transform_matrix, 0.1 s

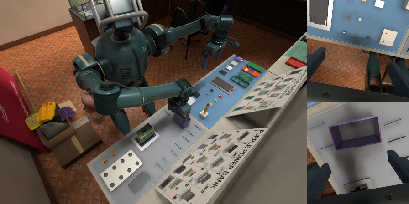R 420 23 100, -1 0 -100, 99 -12 -1, 100. L 353 335 234, 0 0 -100, 0 -100 0, 110. Base. Camera 669 -351 778, -46 40 -79, 66 75 0
right matrix: 0.120 0.993 -0.012 0.420 0.993 -0.120 0.001 0.023 -0.001 -0.012 -1.000 0.100; gripper: 0.100
left matrix: 1.000 0.001 0.000 0.353 0.001 -1.000 0.000 0.335 0.000 0.000 -1.000 0.234; gripper: 0.110
base: 0.000 0.000 0.000

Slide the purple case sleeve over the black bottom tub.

right matrix: 0.141 0.990 -0.001 0.428 0.990 -0.141 0.007 0.057 0.006 -0.002 -1.000 0.089
